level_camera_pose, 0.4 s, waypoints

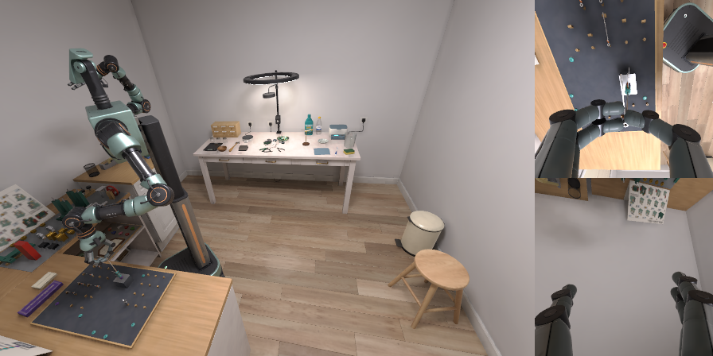R -1126 138 1375, -91 39 -14, 12 -5 -99, 126, tips 0 -75 146, 12 74 147, -12 74 147. L -782 769 608, 8 99 -10, 37 6 93, 0, tips 0 9 129, 12 -7 130, -12 -7 131. Base. Camera 1785, -4 54 84, 100 7 0
R219534594409539486512495401126t500500500i500500500m500500500 L304692402508599490537506593000t500500500i500500500m500500500 B500500500

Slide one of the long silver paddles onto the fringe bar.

L305702402513598487539507592000t500497498i500502499m500503499
